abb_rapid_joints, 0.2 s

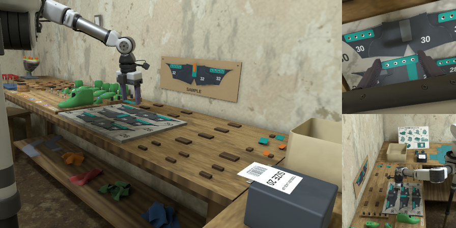R joints -58 109 105 120 87 63 -53, 691 1 73, 14 -2 -99, -13 -99 0, 75. Torso joints 636. Base. Camera -92 -689 280, 82 51 -24, 54 -84 6
MoveAbsJ [-57.6,108.8,105.1,119.9,87.1,62.9,-53.1], vmax, fine, tool0;
g_MoveTo 74.8;
Set_torso [635.5];
Set_base [0.0,0.0,0.0];

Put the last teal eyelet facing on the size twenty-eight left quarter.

MoveAbsJ [-63.5,109.0,105.6,119.1,82.7,65.3,-43.9], vmax, fine, tool0;
g_MoveTo 64.9;
